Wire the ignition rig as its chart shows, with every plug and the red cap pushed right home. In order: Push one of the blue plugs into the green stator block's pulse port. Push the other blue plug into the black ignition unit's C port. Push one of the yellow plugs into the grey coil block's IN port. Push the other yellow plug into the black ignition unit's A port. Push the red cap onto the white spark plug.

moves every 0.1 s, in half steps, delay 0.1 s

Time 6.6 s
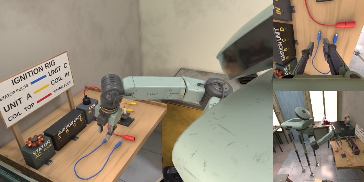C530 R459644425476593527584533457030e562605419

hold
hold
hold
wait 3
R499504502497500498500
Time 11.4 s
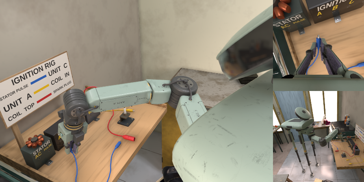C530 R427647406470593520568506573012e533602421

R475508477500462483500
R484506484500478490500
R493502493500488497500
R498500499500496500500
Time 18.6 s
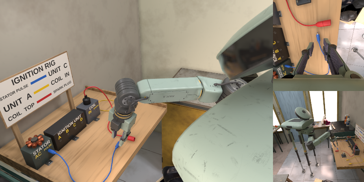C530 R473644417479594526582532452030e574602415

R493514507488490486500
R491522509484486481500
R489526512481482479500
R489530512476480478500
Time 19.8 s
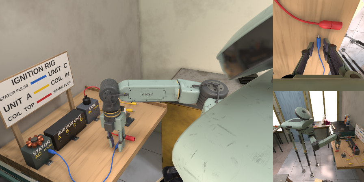C530 R469657421500600500594500467028e559607420

hold
hold
hold
hold
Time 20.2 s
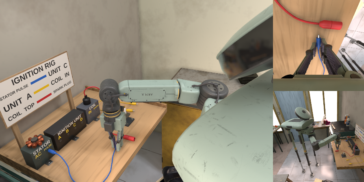C530 R469657421500600500594500467012e559607420

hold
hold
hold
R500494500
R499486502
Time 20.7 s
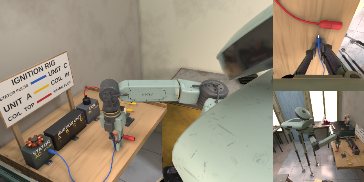C530 R469657421500600500594500467012e559607420

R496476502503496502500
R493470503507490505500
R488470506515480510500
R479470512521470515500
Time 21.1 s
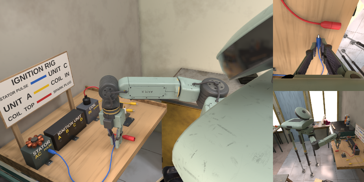C530 R469652421498600502595502470012e559604420

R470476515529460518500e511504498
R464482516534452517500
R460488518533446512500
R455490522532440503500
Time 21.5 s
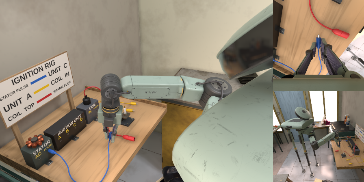C530 R463647424484597519599517499013e561604419

R449496523526436494500
R449500523521434488500
R447502523516432482500
R449506523511432478500
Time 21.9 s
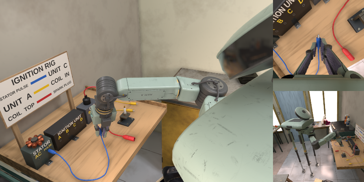C530 R452646429475593528588510547012e557604420

R454512519506438477500
R464512516502448480500
R476508510500462486500
R485506507501476491500
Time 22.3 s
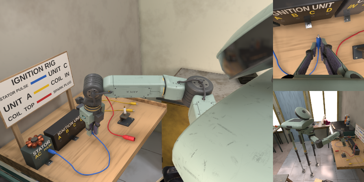C530 R442648433479595521558495581012e545603422

R493504503501488496500
hold
hold
R500498500
hold
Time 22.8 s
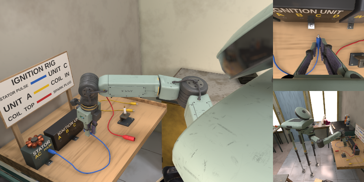C530 R441649434481596519549492587012e542603422

hold
hold
R496500502497500498500
R492500504495500494500
R485500507489500487500
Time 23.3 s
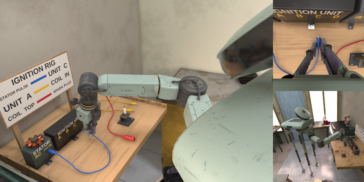C530 R440649434482597518549493587012e541603422

R482500512484500484500
R477500515483500483500
R475500514483500483500
R474498513486500485500
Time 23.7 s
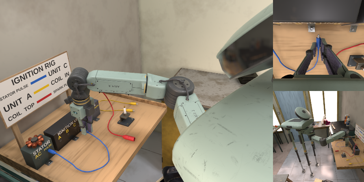C530 R436649437493600506548498588012e530602421

R476498513491500489500
R480500510
R480500510
R483500510
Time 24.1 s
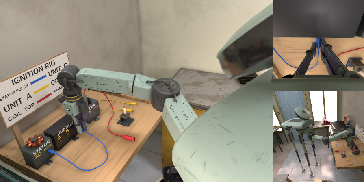C530 R431649439500600500548500588012e518602419

R483500510500500500500
R480498510
R479500512
R480500510
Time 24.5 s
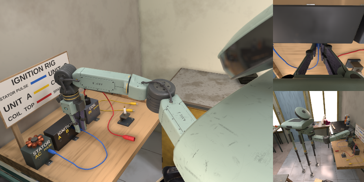C530 R429648441502600499548500588012e513602418

R483500510
hold
hold
R492500504
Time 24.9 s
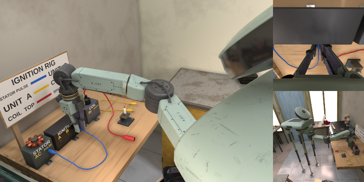C530 R428648441503600498548500588012e512602417

R501500498
R501500498
R501498498
hold
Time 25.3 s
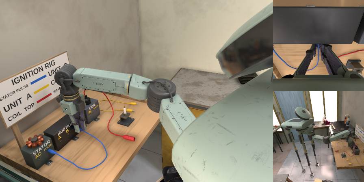C530 R428649441500600500548500587012e514602418

hold
R498498499
R497498500
hold
R497498500500498500514
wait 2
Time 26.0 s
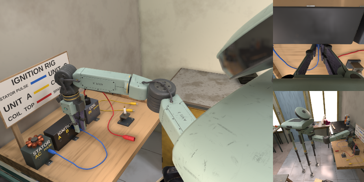C530 R428649441501600500548500588012e514602418

hold
hold
hold
hold
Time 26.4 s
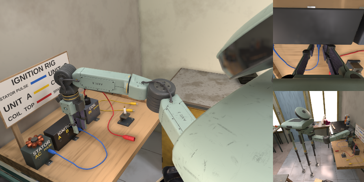C530 R428648441501600500548500588026e514602418

hold
R503492500500500500504
R504482498500502500500
R509472501502510501500
R515468503504522505500
R523470512509542509500
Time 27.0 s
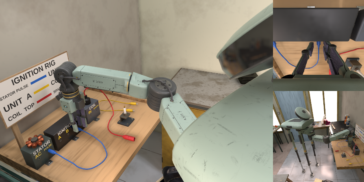C530 R429645441500600500550500587030e515600418

R529478518511560513500
R533490523511576515500e557492509
R535498530510586520500e565500509
R536500533509590526500
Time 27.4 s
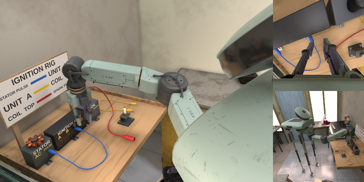C530 R435640444493599509581500559030e526597419

R537500531508590530500
R537500531507592532500
R537502531503590534500
R536502533501588537500
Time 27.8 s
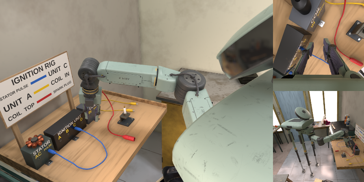C530 R443640451483596524598518496030e541596420

R539500535498586540500
R540494543495580538500e554516497
R542490555492578536500e544518497
R547486568488574531500
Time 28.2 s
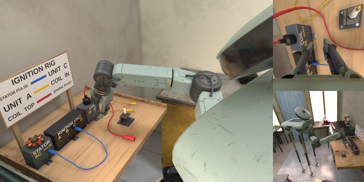C530 R451640459475590536569542441030e554598420

R550482575487568525500
R555488571481562516500
R555498561476556510500
R558510549469552502500
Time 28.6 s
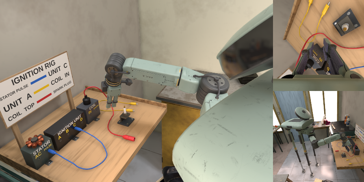C530 R462637474478590538522543412030e558600419

R557522533463544493500
R554526521463536491500
R546524515468530490500
R535516510477522491500
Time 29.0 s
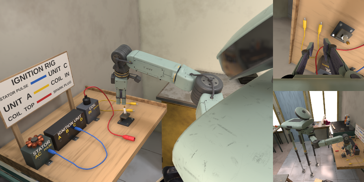C530 R474641482490598519490518402030e553601420

R521510505486514492500
R510506503
hold
hold
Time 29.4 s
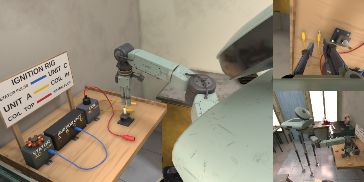C530 R479643483497600508480507402030e549601421

R500498500500500500500
hold
hold
hold
R499508502498502499500
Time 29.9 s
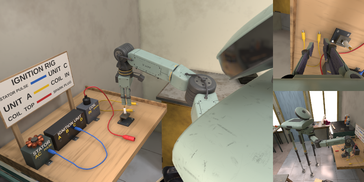C530 R479643483497600508480507402030e549601421

R499516502497504498500
R498528503494504498500
R497536505492506497500
R497542505492506497500
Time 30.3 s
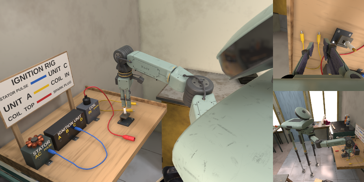C530 R479647484498600505477504403030e547602421

R498542503492506497500
R499532502
R499524502498502499500
R502516501
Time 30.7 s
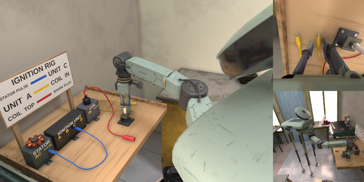C530 R478655485500600500474500404030e543606422

R500510500
hold
hold
R500500500500500500470
